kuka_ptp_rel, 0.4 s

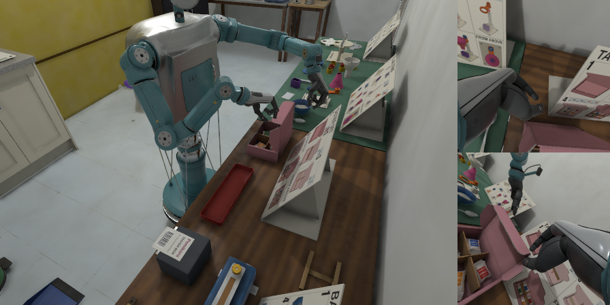R joints 39 13 -30 118 31 -76 3, 512 -22 216, 32 22 -92, 66 65 39, 10, tips 15 29 125, 15 64 125, 6 44 74. L joints 72 49 -64 88 76 -65 92, 590 205 185, 1 -77 -64, -69 -46 55, 3, tips 16 -33 123, 16 -58 123, 6 -43 73. Torso joints 331. Base. Camera 910 -791 772, -47 60 -65, 80 60 -2

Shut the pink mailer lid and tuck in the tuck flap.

R: PTP_REL {A1 -1.39, A2 0.16, A3 6.36, A4 -5.53, A5 4.34, A6 0.05, A7 15.07}
L: PTP_REL {A1 -4.81, A2 13.44, A3 -2.45, A4 17.68, A5 -12.29, A6 13.26, A7 -0.94}
L: GRIP(8.1)
L: SET_thumb({thumb_x -1.4, thumb_y 12.5, thumb_z 5.4})
L: SET_index({index_x -2.4, index_y -14.3, index_z 5.3})
L: SET_middle({middle_x -0.3, middle_y -0.1, middle_z 1.6})
